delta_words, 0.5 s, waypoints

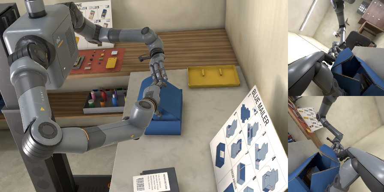R -14 744 1076, 39 75 54, -3 -58 82, 96, tips 18 -10 122, 29 107 123, 6 107 125, -18 107 121. L 3 744 1222, 26 75 -61, 19 58 79, 96, tips 19 8 122, 29 -107 123, 6 -107 124, -18 -107 121. Base. Camera 1686, -5 55 83, 100 10 0

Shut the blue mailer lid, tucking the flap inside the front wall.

R left 2 near 1 tipnear 1t499497499i500499500m500500500r500500500 L left 2 down 1 away 1 tipaway 1t499504500i500499499m500501500r500500500 B500500500
